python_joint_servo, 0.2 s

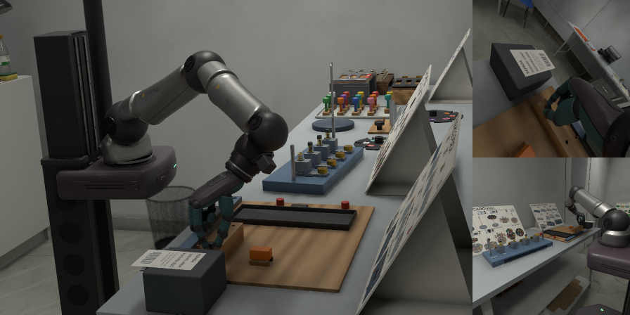R joints 33 65 -35 45 -8 87 106, 398 -524 66, -7 -3 -100, -92 -38 7, 2, tips 15 33 124, 16 57 126, 6 44 72, -10 40 64, -21 39 57. Torso joints 577. Base. Camera 718 -1793 568, -19 95 -25, 98 18 -6
arm.servo_j([0.576, 1.129, -0.610, 0.784, -0.146, 1.513, 1.847])
arm.gripper.move(0.002)
arm.move_thumb(0.015, 0.033, 0.124)
arm.move_index(0.016, 0.057, 0.126)
arm.move_middle(0.006, 0.044, 0.072)
arm.move_ring(-0.010, 0.040, 0.064)
arm.move_little(-0.021, 0.039, 0.057)
torso.move(0.577)
base.move(0.000, 0.000, 0.000)

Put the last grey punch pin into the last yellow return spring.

arm.servo_j([0.574, 1.124, -0.610, 0.787, -0.146, 1.515, 1.846])
arm.gripper.move(0.000)
arm.move_thumb(0.016, 0.049, 0.119)
arm.move_index(0.018, 0.043, 0.120)
arm.move_middle(0.006, 0.044, 0.069)
arm.move_ring(-0.010, 0.040, 0.061)
arm.move_little(-0.020, 0.039, 0.056)
